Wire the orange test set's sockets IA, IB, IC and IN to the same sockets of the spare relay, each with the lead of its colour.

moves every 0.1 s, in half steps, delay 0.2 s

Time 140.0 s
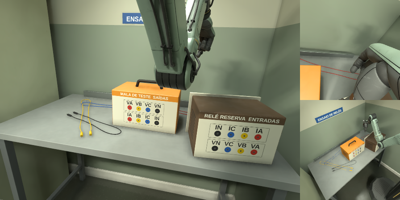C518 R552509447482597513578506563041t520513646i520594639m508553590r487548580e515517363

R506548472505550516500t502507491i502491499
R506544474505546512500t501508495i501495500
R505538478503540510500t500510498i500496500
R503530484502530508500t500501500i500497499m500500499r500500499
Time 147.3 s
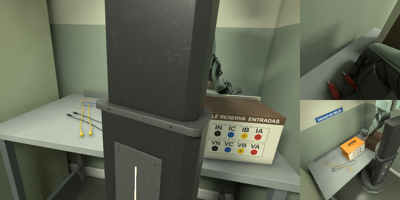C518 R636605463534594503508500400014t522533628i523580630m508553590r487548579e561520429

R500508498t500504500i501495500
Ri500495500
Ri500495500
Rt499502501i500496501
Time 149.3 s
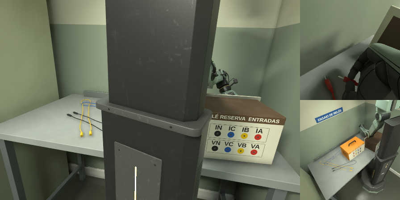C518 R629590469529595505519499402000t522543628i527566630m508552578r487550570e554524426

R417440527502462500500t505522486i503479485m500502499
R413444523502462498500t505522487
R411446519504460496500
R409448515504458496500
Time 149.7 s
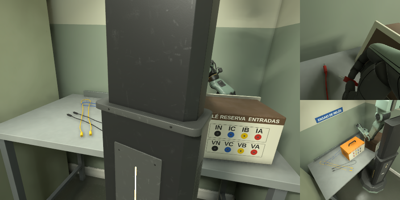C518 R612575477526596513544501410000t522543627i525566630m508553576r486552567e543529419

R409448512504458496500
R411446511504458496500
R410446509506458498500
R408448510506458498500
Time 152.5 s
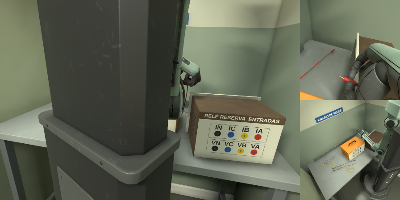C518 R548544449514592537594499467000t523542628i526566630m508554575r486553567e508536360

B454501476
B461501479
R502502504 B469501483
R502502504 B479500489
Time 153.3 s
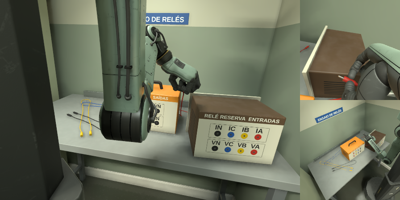C518 R538544417518592535590499455000t523542628i526566630m508554575r486553567e488536334

hold
hold
hold
hold
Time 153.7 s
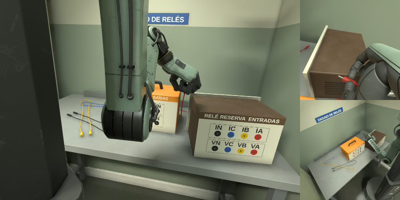C518 R539544418518592535589499455000t523542628i526566630m508554575r486553567e489536334

R500504502498498500500
R486518507490494501500
R471536514482488501500
R457558515476484503500
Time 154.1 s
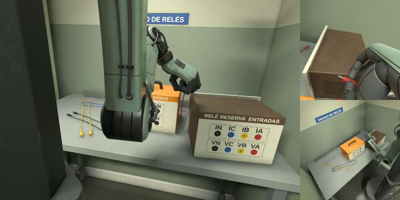C518 R539545418518592534590499456000t523542628i526566630m508554575r486553567e489536334

R447574513474482508500t502511495i501490494m500500501r500499501
R441580516479484509500t503513493i502487492
R437576516487488513500t503516491i502485490
R429568516495494514500t503518490i504483489
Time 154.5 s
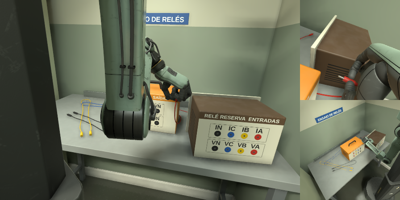C518 R530557420512597520594495466000t523542628i526566630m508554575r487552567e488536335

R423558517499498514500t503520489i504481487
R415550517503498514500t504523487i505479485
R411544517505498514500
R409540515505500514500t504524486i505477484
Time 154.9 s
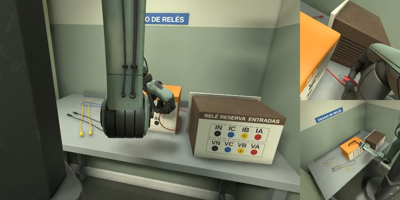C518 R514572424503599514596501472000t523543627i525566630m508554576r487552567e487536337

R409536514505500514500
R406534510505500514500
R404534508505500514500
R406532504507500514500
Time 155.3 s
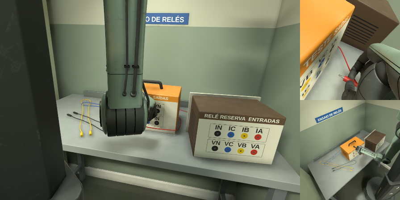C518 R493582427494598518596510472000t523543628i525566630m508554576r487552568e485535339

R408532498509498513500
R417530493511498513500
R437524492513498511500
R484516501508498508500
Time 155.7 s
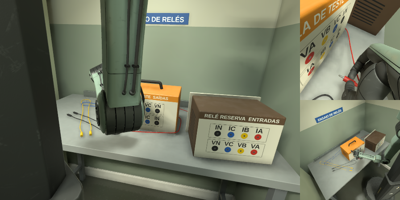C518 R472590428486596523594520473000t523543628i525566630m508554576r487552568e483535340

R529510514t503523487i505478485
R541506522t503520489i504480487m500500499r500500499
R533504520t502516492i503484490
R517500513t503518490i504482488
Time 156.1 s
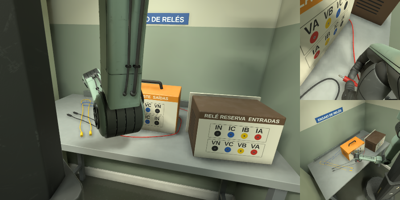C518 R467594429481594528594526476000t523543628i525566631m508554576r487552568e483535338

Rt502515492i502485490r500501499
Rt502511495i502489493
hold
Ri500488493r500500501
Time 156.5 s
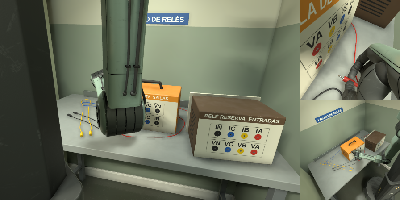C518 R472594432481594528593526476000t523543628i526566631m508554575r487552566e484535339

hold
hold
R502498502492508502500
R504494506482516505500
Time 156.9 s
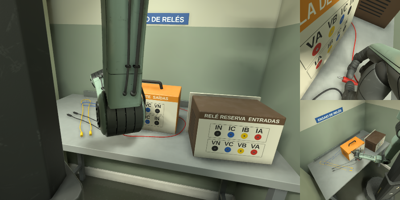C518 R472594432481594528593526476000t523542629i529565631m508554575r486553567e484535339

R505494510478518505500t503514493i498488492m500500501r500499500
R505496510478516505500
R504496506486510505500t504512494
hold
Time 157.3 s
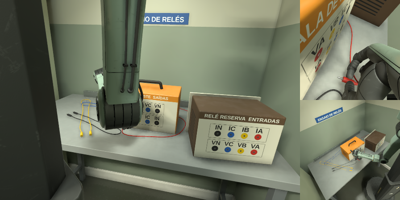C518 R472593432480596520590526465000t522542629i530565631m508554575r487552567e482534346

hold
R500500498
hold
hold
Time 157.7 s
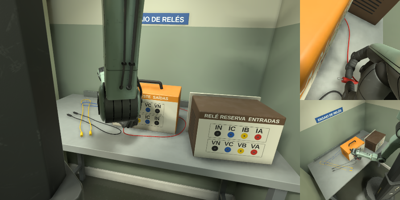C518 R473593433479597515588525459000t522542629i532564630m508554576r487552567e481533351

Rt505513493
R500502500
hold
hold
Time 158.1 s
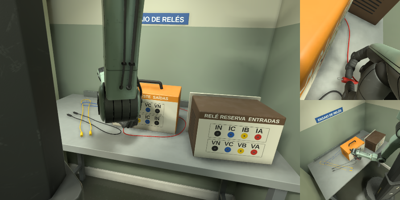C518 R473593433479597515588525459000t523542629i532564630m508554576r487552567e481533351

hold
R498498494494512502500
R497496490488520505500
R498498494490514503500t506514492i496487491
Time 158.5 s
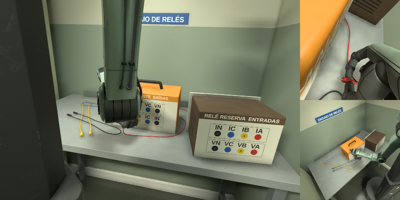C518 R473593433479597515587525458000t523542629i532564630m508554576r487552567e481533351

Ri496488492
Rt505513493i497489493
Ri500489494
Ri501490494
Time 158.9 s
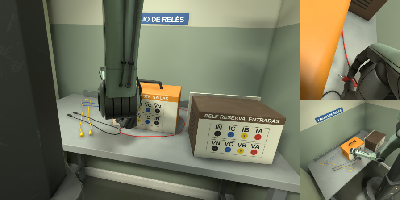C518 R472593431479597511583524449000t525542628i526565631m508554576r487552567e480532354

Ri499489493
hold
R500498500
Ri502490495
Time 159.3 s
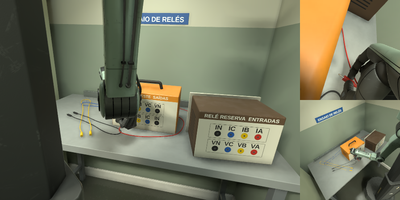C518 R472593431479597511583524449000t525542628i525565631m508554576r487552567e480532354

hold
hold
hold
Rt501512494i502490494
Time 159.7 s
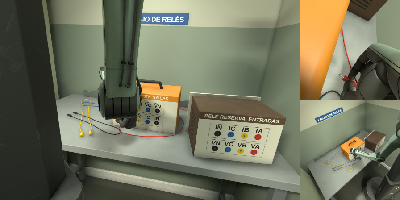C518 R472593431479597511583524449000t526542628i525565631m508554576r487552567e480532354

hold
hold
hold
hold
R503500510506492500500
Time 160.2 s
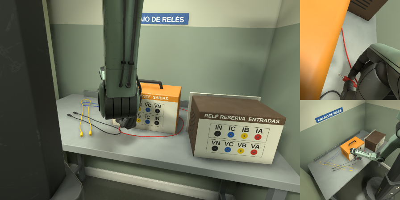C518 R472593431479597511583524449000t526542628i525565631m508554576r487552567e480532354

R505500520510482497500
R507500522512478497500
R507500522512476497500
R509502521512476497500t501514493i503488493
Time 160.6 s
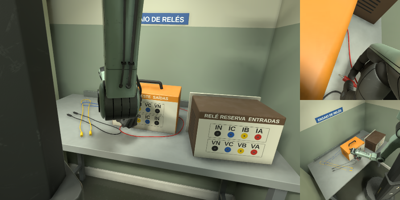C518 R473593434479597514587525458000t526542628i525565631m508554576r487552567e481533353

R507500524514478497500t501513493
R507500524514478495500i501488492
R507500522512480495500t502517491i496485489
R507500518508488498500t503519489i495484488
